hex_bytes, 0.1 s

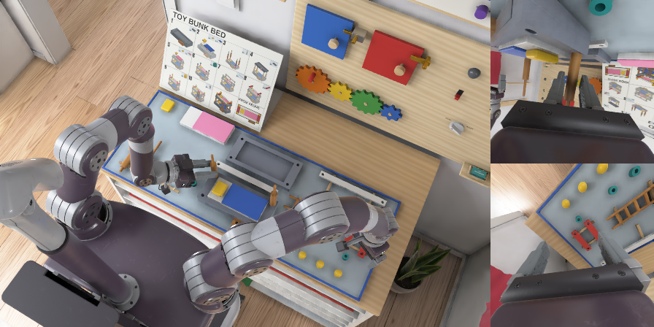R 317 1320 365, 0 100 0, -53 0 85, 94. L -119 1387 643, 86 43 26, -29 0 96, 30. Base. Camera 2188, -1 90 43, 100 1 0

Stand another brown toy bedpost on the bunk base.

80080080080080080000082986B7327AC8F07E6AF1800800800
